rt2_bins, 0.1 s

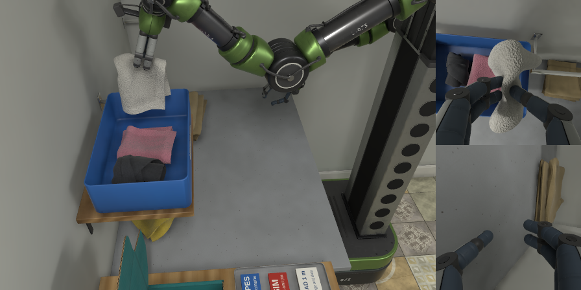R 337 -203 86, 77 0 -64, 64 1 77, 43, tips 0 -30 146, 12 30 147, -12 30 147. L 740 236 541, 35 0 -94, 1 -100 1, 7, tips 0 10 142, 12 -13 146, -12 -14 146. Base. Camera 574 1041 1001, -1 -73 -68, -100 4 -3

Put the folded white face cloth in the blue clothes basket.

0 128 128 128 128 128 128 168 128 128 128 128 128 128 128 128 128 128 128 117 128 132 128 255 128 128 128 128 128 128 128 128 128 128 128 128
